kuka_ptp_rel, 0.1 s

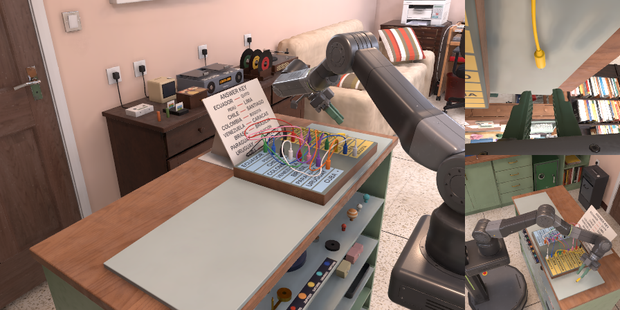R joints 28 72 36 -33 103 -47, 531 -451 78, -67 -24 -71, 34 -94 0, 22. Torso joints 464. Base. Camera 38 799 562, 56 -71 -43, -80 -60 -4

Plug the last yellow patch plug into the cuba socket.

PTP_REL {A1 0.01, A2 0.63, A3 0.23, A4 0.10, A5 -0.73, A6 0.47}
